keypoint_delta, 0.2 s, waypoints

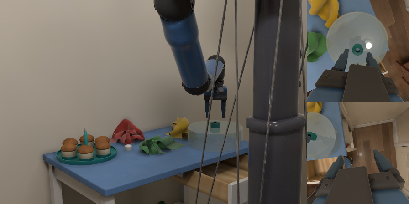R 505 397 1927, -26 91 32, 77 0 63, 94. L 253 449 1884, 1 99 12, 100 0 -9, 56. Base. Camera 1401, -1 20 98, 100 3 0

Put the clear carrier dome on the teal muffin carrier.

R500500500 L500515502
